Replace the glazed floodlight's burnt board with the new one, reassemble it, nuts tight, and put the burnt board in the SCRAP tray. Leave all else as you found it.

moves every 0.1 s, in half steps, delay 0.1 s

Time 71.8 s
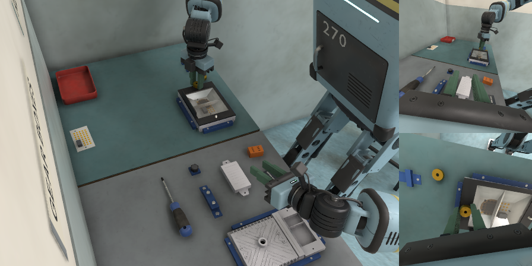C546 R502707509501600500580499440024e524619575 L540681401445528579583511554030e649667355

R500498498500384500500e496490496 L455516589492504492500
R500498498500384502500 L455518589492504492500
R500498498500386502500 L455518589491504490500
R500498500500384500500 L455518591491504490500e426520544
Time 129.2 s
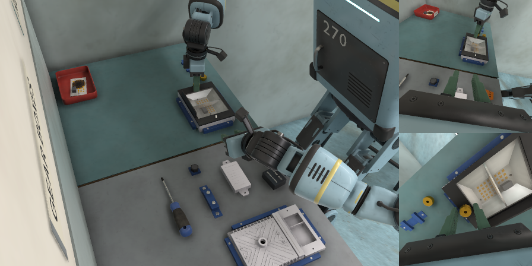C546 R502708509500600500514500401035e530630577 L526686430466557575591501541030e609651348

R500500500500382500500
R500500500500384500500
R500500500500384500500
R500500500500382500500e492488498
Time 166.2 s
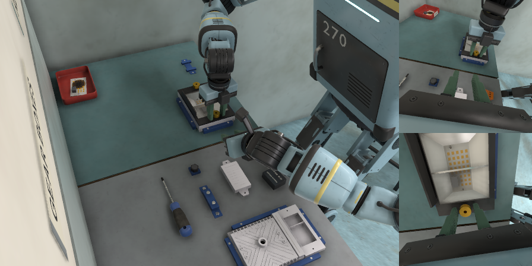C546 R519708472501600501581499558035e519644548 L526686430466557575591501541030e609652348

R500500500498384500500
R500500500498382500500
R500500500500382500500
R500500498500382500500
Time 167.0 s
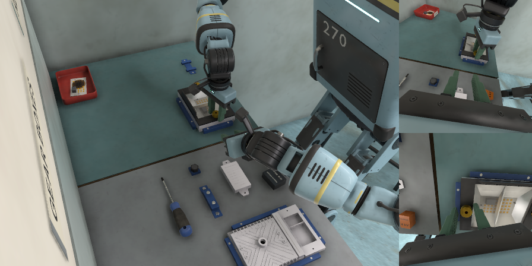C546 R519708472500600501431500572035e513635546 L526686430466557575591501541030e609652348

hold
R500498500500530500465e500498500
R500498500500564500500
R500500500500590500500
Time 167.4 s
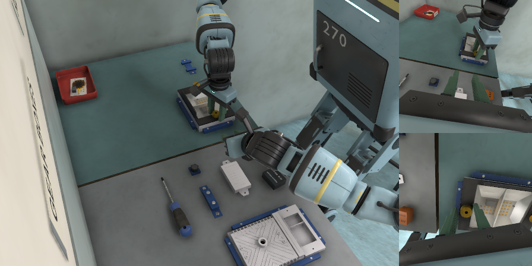C546 R519708472500600501434500575031e513635546 L526686430466557575591501541030e609652348

R502500498500608500500
R502500500500616500500
R502500500500618500500
R500500498500618500500
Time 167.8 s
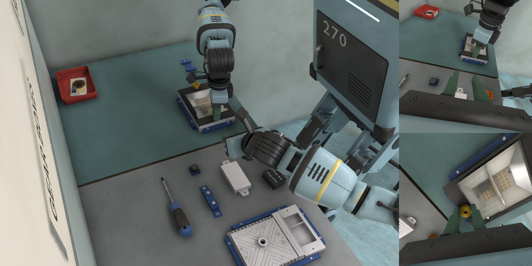C546 R519708472500600501505499600024e516639547 L525686430466557575591500541030e609652348

R500500498500616500500
R500500498500618500500e514520503
R500500500500618500500
R500500500500618500500
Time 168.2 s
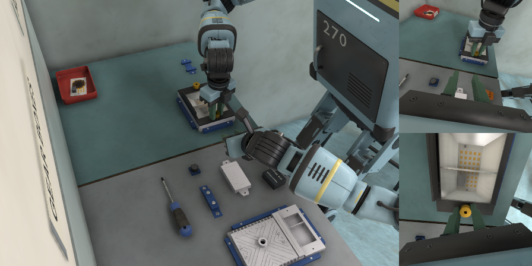C546 R519708472501600501581499559024e519644548 L526686430466557575591501541030e609651348

R500500500500618500500
R500500498500618500500
R500500500500616500500
R500500500500616500500
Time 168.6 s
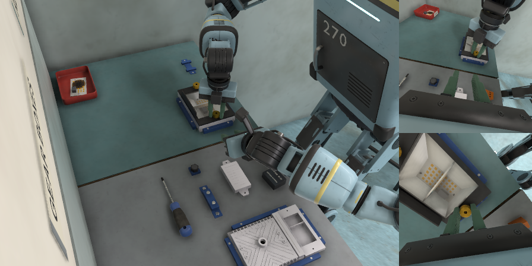C546 R519708472501600501596499473024e524650548 L526686430466557575591501541030e609651348

R500500500502618500500e520526495
R500500500502618500500
R500500500500618502500
R500500500500618502500
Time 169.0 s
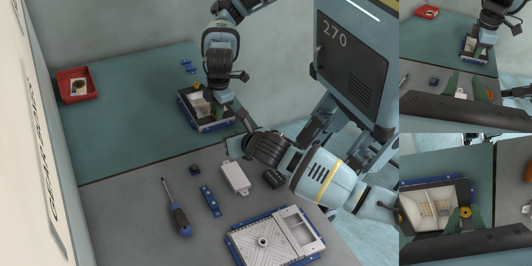C546 R519708472501600501539500408024e529657548 L526686430466557575591501541030e609651348

R500502500500616500500
R500502500500616500500e531532488
R500502500500618500500
R500502502500618500500
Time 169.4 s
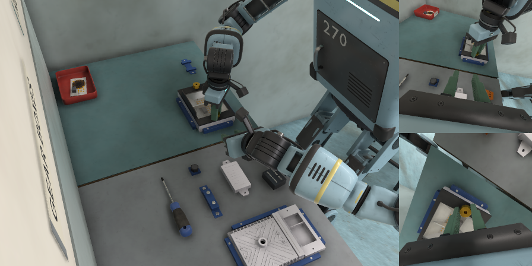C546 R519708471500600500453501412024e536664545 L526686430466557575591501541030e609651348

R500502502500608500500
R500502502500568500500
hold
hold
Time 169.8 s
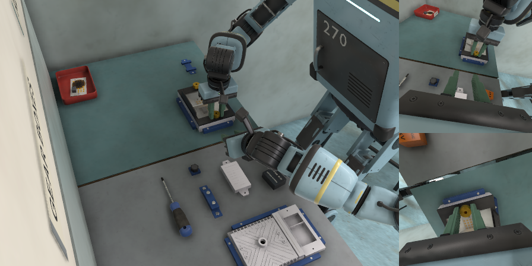C546 R519708471500600500406501467024e544671542 L526686430466557575591501541030e609651348

hold
R500500500500500500500
hold
hold
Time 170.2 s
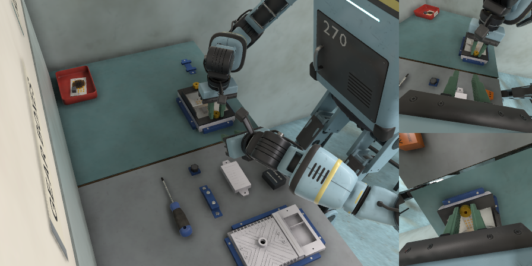C546 R519708471500600500405501469024e544672541 L526686430466557575591501541030e609651348

hold
R500500502502470500511
R500500502502438500500
R500500500500414500500
R500500498498396498500
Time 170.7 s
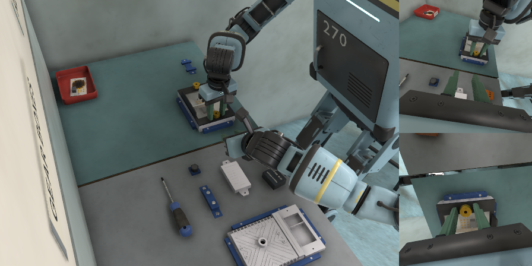C546 R519708472500600501419501441035e542670543 L526686430466557575591501541030e609651348

R500500500500390498500
R500500500500390500500e461462516
R500500500500390500500
R500500500500388498500
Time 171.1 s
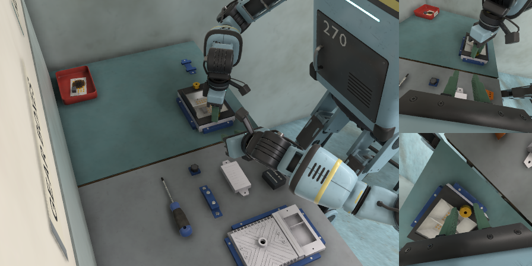C546 R519708472500600501490501401035e534662546 L526686430466557575591501541030e609652348

R500500500500388498500
R500500500498388500500
R500500498498390500500
R500498500500388500500
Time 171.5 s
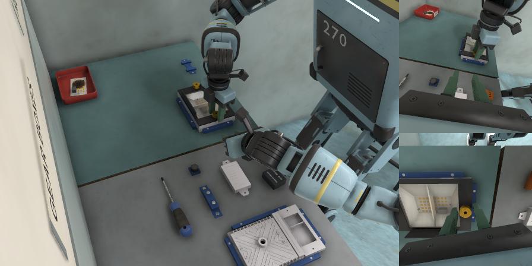C546 R519708472500600500569500427035e527655548 L526686430466557575591501541030e609652348

R500498500500390500500
R500500500500388500500
R502500500500388498500e476468497
R500500500500390500500
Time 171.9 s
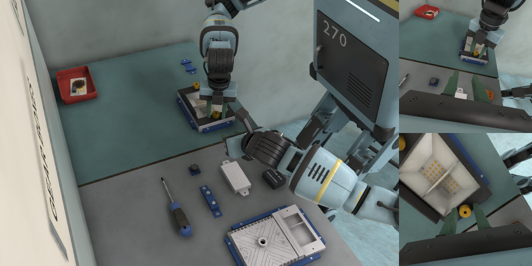C546 R519708472500600501600500503035e523649548 L526686430466557575591501541030e609652348

R500500500500388500500
R500500500500388500500
R500500500500388500500
R500500500500390500500
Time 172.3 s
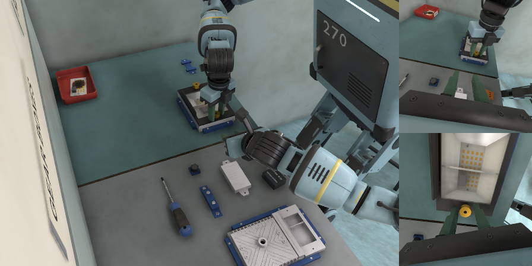C546 R519708472501600501563499578035e518643548 L526686430466557575591501541030e609652348

R500500500500390500500
R500500500500388500500
R500500500500388500500
R500500500500390500500
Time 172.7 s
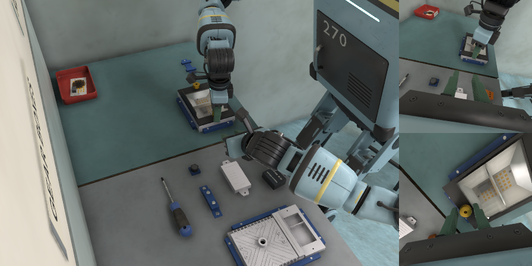C546 R519708472500600501483499599035e516639547 L526686430466557575591501541030e609652348

R500500500500388500500e486472493
R500498498500396498500
R500498498500436498500
hold
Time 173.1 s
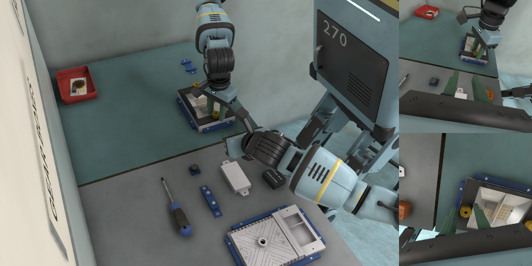C546 R519708471501600501419500558035e513633546 L526686430466557575591501541030e609651348

hold
hold
R500500500500528502465
R500500500500560502500
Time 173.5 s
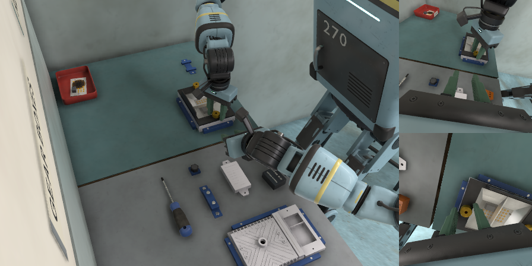C546 R519708472501600501418500558035e512633545 L526686430466557575591501541030e609651348

R500500500500584500500
R502500500500602500500
R502500500500612500500
R502502500500612500500
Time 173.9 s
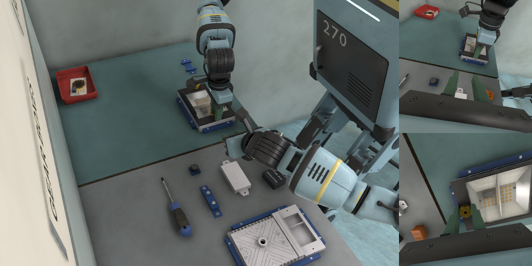C546 R519708472500600501473499596024e514637546 L525686430466557575591501541030e609651348

R502500500500610500500
R502500500500610500500e510518503
R502500500500610500500
R502500498500612500500
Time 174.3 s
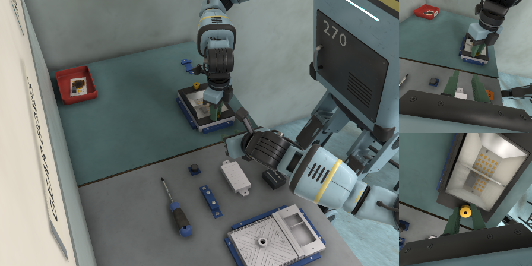C546 R519708472501600501554499584024e517641547 L526686430466557575591500541030e609651348

R502500498500614500500
R500500498500610500500
R500500498500610500500
R500500498500612500500
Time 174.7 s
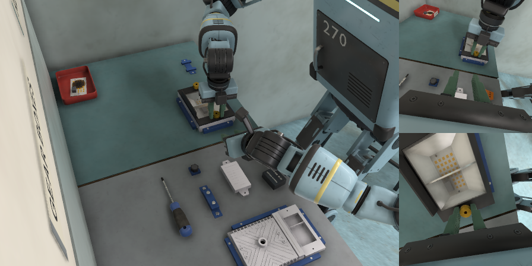C546 R519708472501600501599499514024e521647548 L526686430466557575591501541030e609651348

R500502498500612502500e518522499
R500502498500612502500
R500502500500610500500
R500500500500610500500
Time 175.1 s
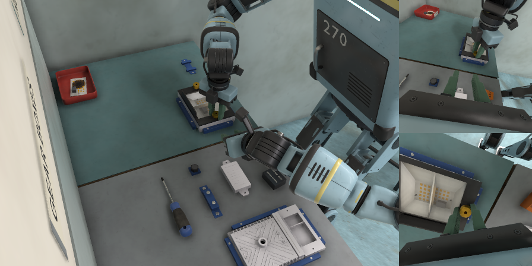C546 R519708472501600501576500435024e525652548 L526686430466557575591501541030e609651348

R498502500500612500500
R498502500500612500500
R498502500500612500500e526530491
R498502500502612500500
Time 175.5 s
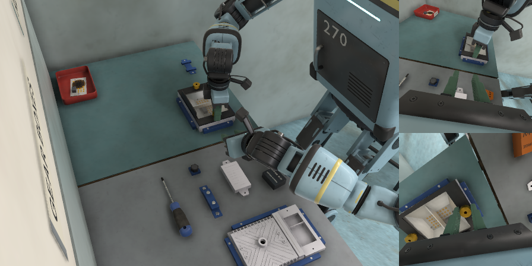C546 R519708472501600500502500400024e531659547 L526686430466557575591501541030e609651348

R498502500502612500500
R498502502502612502500
R498502502502612502500
R500502502500604500500e535530482
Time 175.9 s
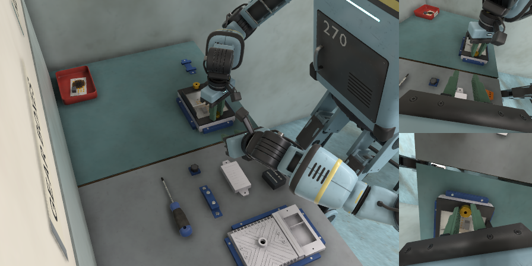C546 R519708471501600501425501433024e539667544 L526686430466557575591501541030e609651348

R500502502500564500500
R500502502500522500500
hold
hold
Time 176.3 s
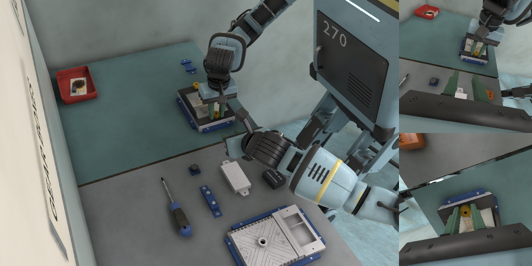C546 R519708471501600500405501467024e544671542 L526686430466557575591501541030e609652348

R500500500500500500500
hold
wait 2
R500500502500470500511
R500502502500438500500
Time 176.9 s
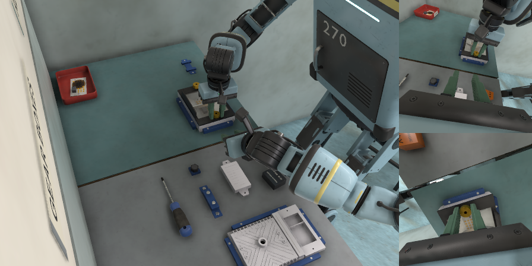C546 R519708471501600500405501468024e544671542 L526686430466557575591501541030e609652348

R500502502500414500500
R500500500500396500500
R500498500500390500500
R500498500500388500500e461462514
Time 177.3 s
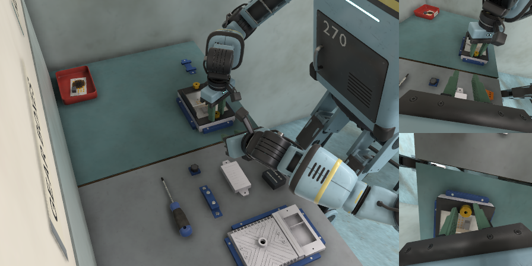C546 R519708472500600501441501419035e538666545 L526686430466557575591501541030e609652348

R500500500500388500500
R500500500500390498500
R500500498500390498500
R500500500500390500500
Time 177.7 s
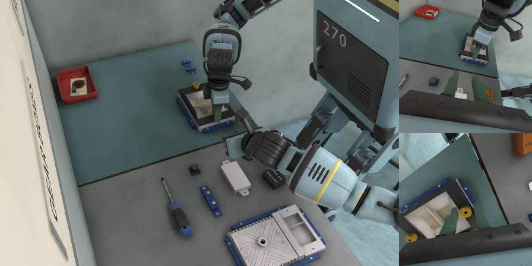C546 R519708472500600501523501403035e530658547 L526686430466557575591501541030e609652348

R500500500500388500500
R500500500500388498500
R500500500500388498500e474466501
R500500498500390500500
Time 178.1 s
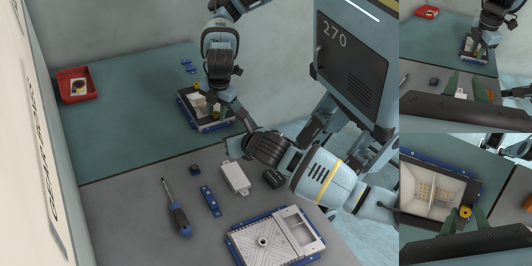C546 R519708472501600501588500453035e525652548 L526686430466557575591501541030e609652348

R500498500500388500500
R502500500500390498500
R500500500498388500500
R500500500498388500500
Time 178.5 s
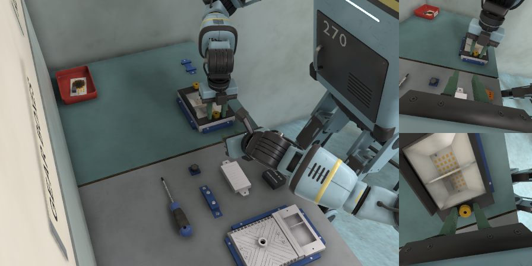C546 R519708472501600501594499535035e520646548 L526686430466557575591501541030e609652348

R500498500500390500500
R500500500500390500500
R500500500500388500500
R500500500500390500500
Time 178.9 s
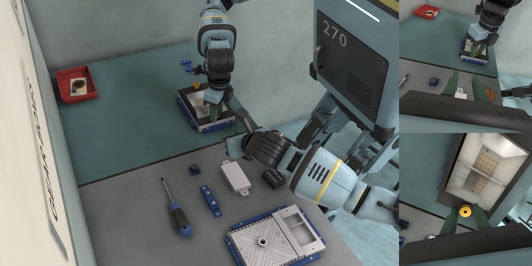C546 R519708472500600501535499594035e517641548 L526686430466557575591501541030e609652348

R500500500500388500500e484472493
R500500500500388500500
R500500498500390500500
R500500500500396500500
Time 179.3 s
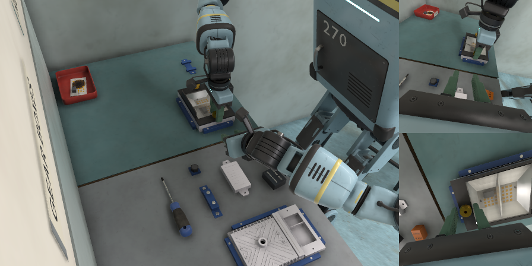C546 R519708472500600501453500588035e514636546 L526686430466557575591501541030e609651348

R500498500500436500500
R500500500500478498500
hold
R500500500500500500500
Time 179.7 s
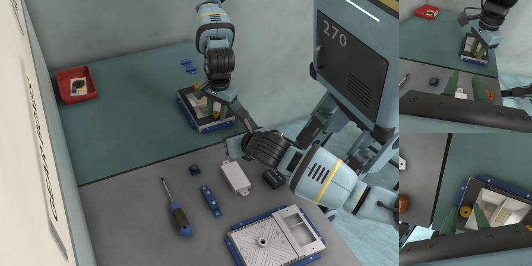C546 R519708472501600501416500555035e512633546 L526686430466557575591501541030e609652348

R500500500500504502465
R500500500500528500500
R500500500500556500500
R500500500500582500500
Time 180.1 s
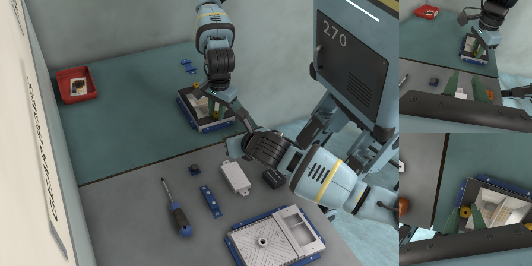C546 R519708472501600501421500562025e513634546 L526686430466557575591501541030e609652348

R500500500500600500500
R500500500500606500500
R500500500500608500500e510516503
R500500500500608500500
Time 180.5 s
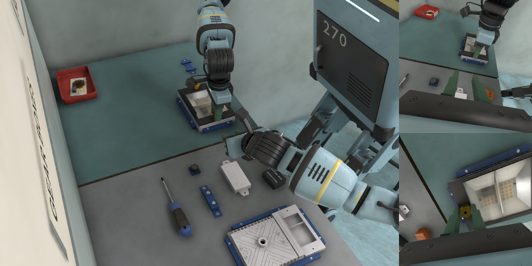C546 R519708472501600501480499598024e515638547 L526686430466557575591501541030e609652348

R500500500500608500500
R500500500500608500500
R500500500500610500500
R500500500500610500500
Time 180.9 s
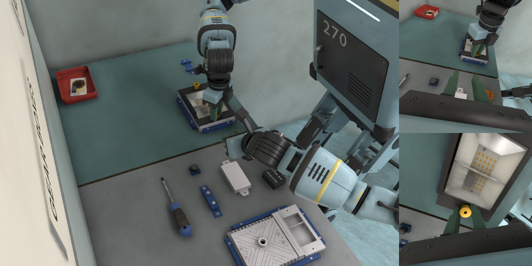C546 R519708472501600500559499581024e518642548 L526686430466557575591501541030e609651348

R500500500500608500500
R500500500502608500500e512520499
R500500500502610500500
R500500500500608500500
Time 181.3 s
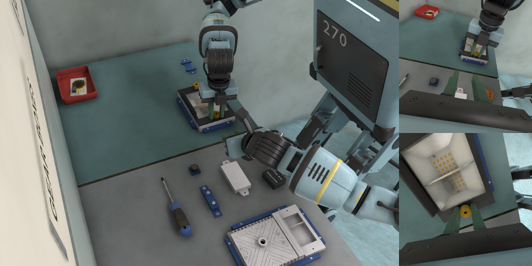C546 R519708472501600501599499511024e521648548 L526686430466557575591501541030e609652348

R500500500500608500500
R500500500500608500500
R500500500500608500500
R500500500500608500500
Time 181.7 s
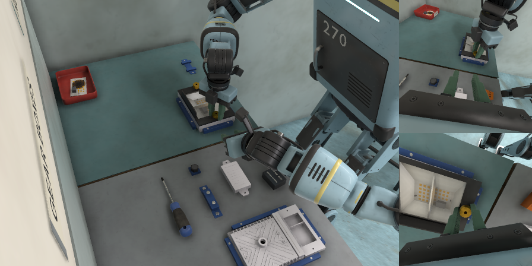C546 R519708472501600501575500434024e526654548 L526686430466557575591501541030e609652348

R500500500500608500500e522524495
R500500500500608500500
R500500500502608500500
R500500500502608500500
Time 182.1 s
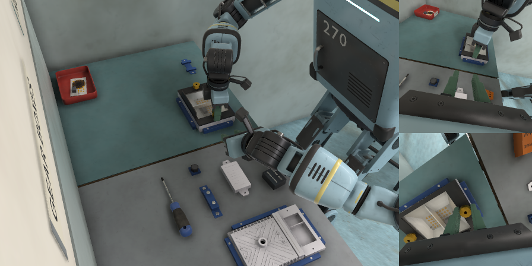C546 R519708472501600500503500400024e531660547 L525686430466557575591501541030e609651348

R500500502500606500500
R500500502500600500500e529528488
R500500502502590500500
R500500502502580500500
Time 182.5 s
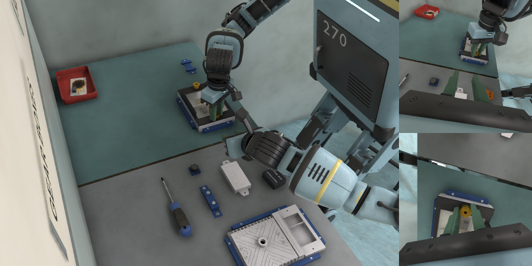C546 R519708471501600500431501428025e538667545 L526686430466557575591500541030e609652348

R502500500500564502500
R502500500500536502500
R502500500500514500500
hold
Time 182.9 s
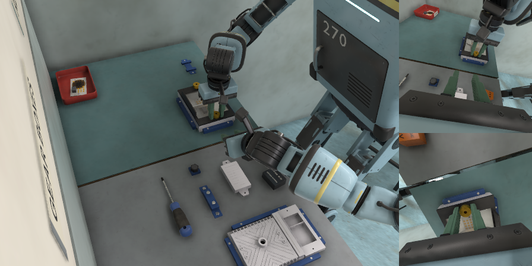C546 R519708472500600500406500465024e543671542 L526686430466557575591501541030e609652348

hold
R502500500500502500526
hold
hold
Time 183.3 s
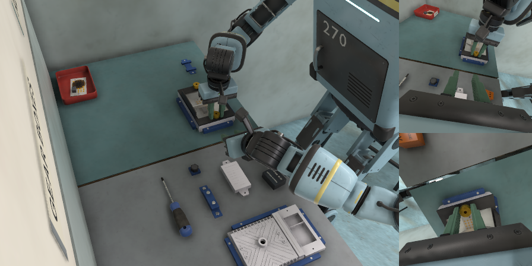C546 R519708472500600501406500467030e544671542 L525686430466557575591501541030e609652348

hold
hold
hold
R500492500
R500478500
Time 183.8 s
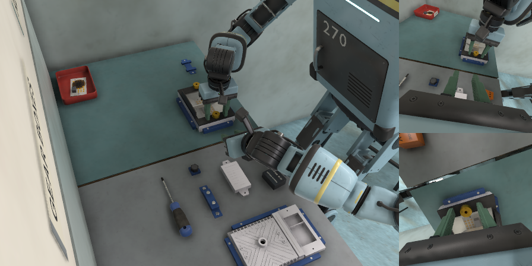C546 R519708472500600500406500467050e544671542 L526686430466557575591501541030e609652348

R498462506500496502500
R499450514498490508500e479480519
R499444524497484516500e468462542
R500446532497480520500e473458554
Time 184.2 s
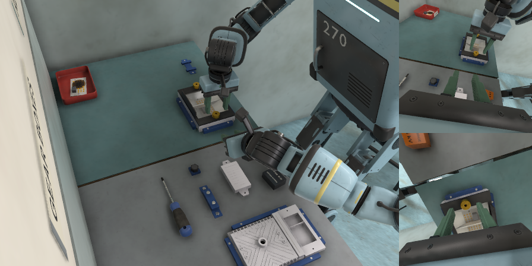C546 R519700473497600500407497464050e541669544 L526686430466557575591501541030e609652348

R500450536497478522500
R498452536495478522500
R498454536495476522500
R500454536495476522500
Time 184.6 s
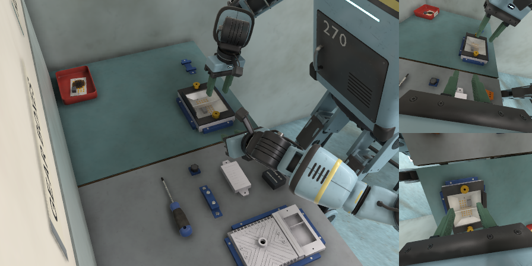C546 R518689481481598494416481449050e537661556 L526686430466557575591501541030e609652348

R500462530497480520500
R499478516499488512500
R498494504
R498500500
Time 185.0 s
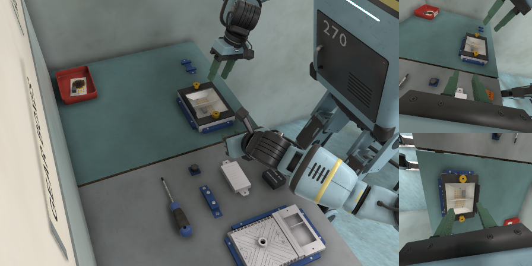C546 R518681487469594488428468439050e538654566 L526686430466557575591501541030e609652348

hold
hold
hold
hold
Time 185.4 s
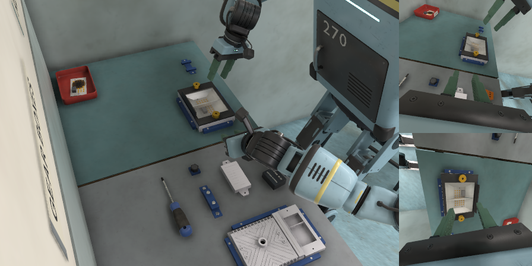C546 R518681487469594488428468439050e538654566 L526686430466557575591501541030e609652348

hold
hold
hold
hold
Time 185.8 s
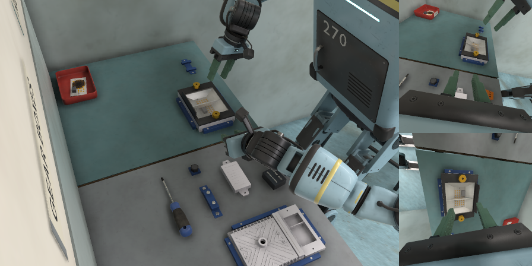C546 R518681487469594488428468439050e538654566 L526686430466557575591501541030e609652348

hold
hold
hold
hold
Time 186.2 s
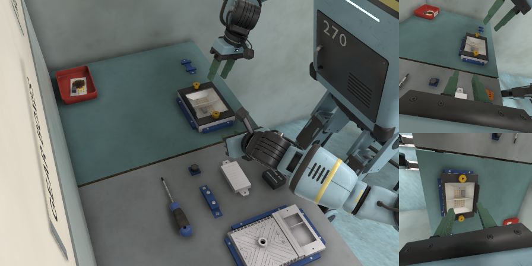C546 R518681487469594488428468439050e538654566 L526686430466557575591501541030e609652348

done
